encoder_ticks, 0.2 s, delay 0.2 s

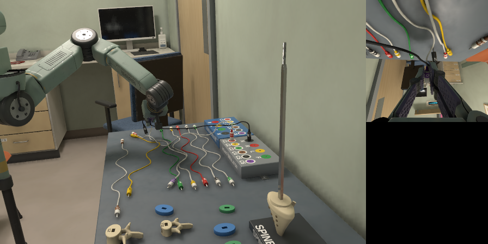R joints -52 117 111 111 97 109 31, 660 212 836, -12 80 -58, -99 -14 1, 11. Torso joints 565. Base. Camera 608 -1082 1221, 13 94 -30, 99 -16 -6
1456,3383,3316,3316,3154,3292,2401,11,565,0,0,2048

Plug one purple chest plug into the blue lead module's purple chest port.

1452,3425,3344,3387,3245,3277,2426,0,565,0,0,2048
